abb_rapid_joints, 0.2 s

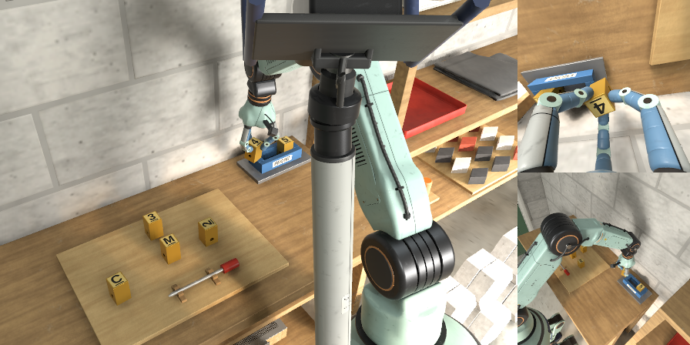R joints 8 27 89 4 48 -62, 546 -69 112, 12 1 -99, 61 78 8, 29, tips 0 -25 145, 14 8 143, -22 12 145. Torso joints 209. Base. Camera -377 557 904, 64 -45 -62, -56 -83 3
MoveAbsJ [7.8,26.6,88.7,3.8,48.1,-61.7], vmax, fine, tool0;
g_MoveTo 28.6;
Set_thumb [0.0,-25.4,145.5];
Set_index [14.2,8.0,143.4];
Set_middle [-22.0,12.2,145.4];
Set_torso [209.0];
Set_base [0.0,0.0,0.0];

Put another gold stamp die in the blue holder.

MoveAbsJ [12.6,29.0,84.9,5.5,48.8,-55.3], vmax, fine, tool0;
g_MoveTo 13.6;
Set_thumb [0.0,-5.1,135.5];
Set_index [0.3,-0.5,135.3];
Set_middle [0.1,-8.4,130.3];
Set_base [-0.1,0.2,0.0];
